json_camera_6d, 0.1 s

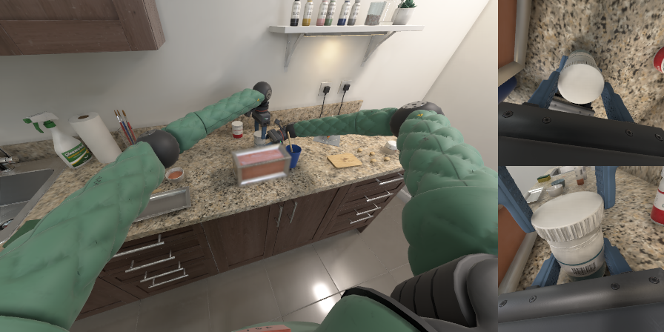R 56 -119 925, -92 40 -2, -29 -63 72, 60. L 58 -172 880, 0 76 65, -41 -60 69, 65. Camera 556, 0 -75 -66
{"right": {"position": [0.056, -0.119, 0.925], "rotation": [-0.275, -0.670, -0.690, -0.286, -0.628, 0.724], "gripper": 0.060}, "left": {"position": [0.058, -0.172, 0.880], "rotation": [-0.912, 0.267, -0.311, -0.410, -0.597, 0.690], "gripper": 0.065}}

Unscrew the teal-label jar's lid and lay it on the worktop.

{"right": {"position": [0.056, -0.118, 0.925], "rotation": [-0.279, -0.669, -0.689, -0.288, -0.626, 0.724], "gripper": 0.050}, "left": {"position": [0.058, -0.172, 0.880], "rotation": [-0.913, 0.265, -0.309, -0.408, -0.597, 0.691], "gripper": 0.056}}
